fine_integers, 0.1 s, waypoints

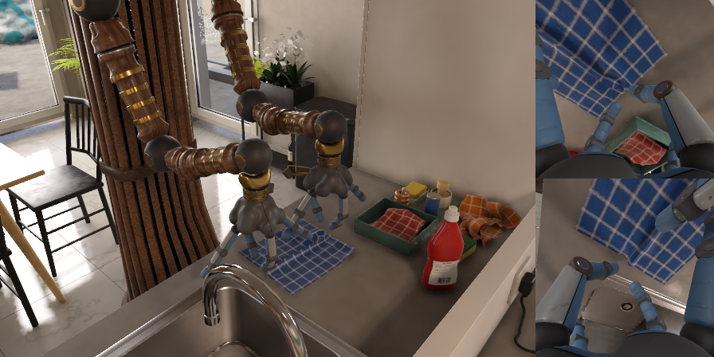R 649 -293 964, 2 0 -100, 91 -40 2, 34, tips 0 -27 179, 145 0 159, 0 27 179, -144 0 160. L 696 -51 964, 0 0 -100, -96 27 0, 25, tips 0 22 179, 146 0 158, 0 -22 179, -146 0 157. Base. Camera 1223 -991 1686, -54 69 -48, 80 60 -3
64868,-29338,96436,26240,17080,205,3435,0,-2696,17889,14501,2,15855,-20,2699,17865,-14369,2,15968,69646,-5143,96384,18988,-24985,-30,2509,0,2235,17892,14594,-20,15766,-5,-2234,17853,-14562,23,15749,0,0,0

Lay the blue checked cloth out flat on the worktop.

64912,-27556,95935,26291,17070,222,3422,0,-2693,17893,14613,2,15778,-28,2685,17867,-14643,2,15698,69637,-5529,95099,19208,-24896,-20,2526,0,2405,17816,14585,-21,15775,-5,-2221,17855,-14570,24,15740,-25,12,2
